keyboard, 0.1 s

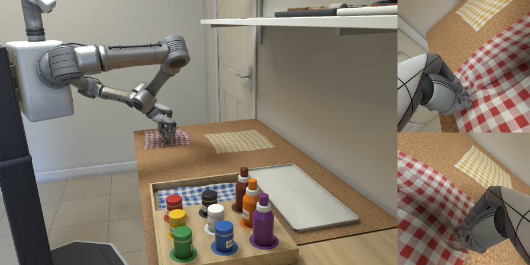R -171 546 1536, -3 100 0, 99 3 16, 0, tips 18 45 133, 19 54 134, 7 49 68, -11 46 60. L -202 546 1734, -2 100 0, -99 -2 -16, 0, tips 18 -47 135, 17 -60 137, 7 -48 68, -11 -47 60. Base. Camera 568, -1 32 95, 100 4 0

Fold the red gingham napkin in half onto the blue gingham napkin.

-
